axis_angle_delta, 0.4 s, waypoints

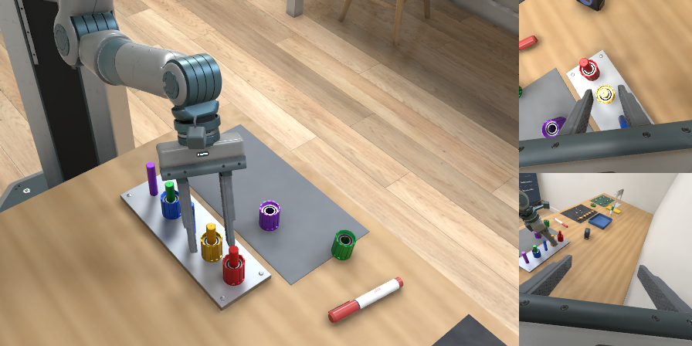R 587 66 341, 34 81 -47, 94 -33 12, 128. L 457 499 44, 40 18 -90, 40 -92 0, 49. Camera 1091 669 839, -71 -11 -70, -17 98 2

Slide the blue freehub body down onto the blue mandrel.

right position: 0.0 0.0 0.0; rotation: 0.55 -0.83 -0.06 0.1
left position: -0.6 -0.7 5.4
